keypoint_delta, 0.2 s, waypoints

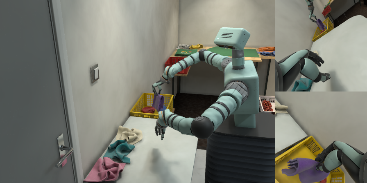R 117 741 1847, 0 100 0, -97 0 23, 3, tips 3 23 104, 18 36 103, 3 41 106. L 103 785 1317, -1 100 6, 31 6 -95, 34, tips 13 -16 105, 18 -62 105, 3 -62 105. Base. Camera 997, -1 36 93, 100 3 0

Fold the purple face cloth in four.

R500507499496501501504501499t511526492i498489494m501491494 L500499500t500500500i500500500m500500500 B500500500
